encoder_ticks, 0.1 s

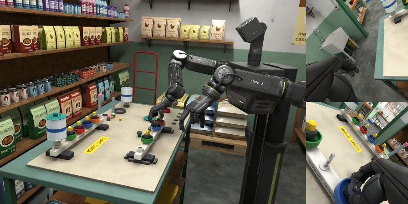R joints 104 20 -119 104 58 -70 108, 543 -53 104, 0 0 -100, 97 -23 0, 18, tips 8 22 104, 20 52 105, 5 53 105, -8 36 47, -18 35 42. L joints 125 77 -114 104 76 -69 41, 529 409 265, 0 0 -100, -98 -21 0, 69, tips 13 2 105, 20 -80 105, 5 -80 105, -8 -33 55, -18 -33 50. Torso joints 752. Base. Camera 874 1227 598, -23 -93 -28, -97 22 5
3227,2281,690,3229,2703,1250,3276,18,8,22,104,20,52,105,5,53,105,-8,36,47,-18,35,42,3467,2919,751,3228,2916,1268,2515,69,13,2,105,20,-80,105,5,-80,105,-8,-33,55,-18,-33,50,752,0,0,2048

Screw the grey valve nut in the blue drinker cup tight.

3226,2276,692,3223,2707,1248,3276,3,26,53,91,18,39,100,4,39,99,-8,35,48,-18,35,42,3466,2919,751,3227,2917,1269,2514,69,13,1,105,20,-80,105,5,-80,105,-8,-34,55,-18,-33,50,752,0,0,2048
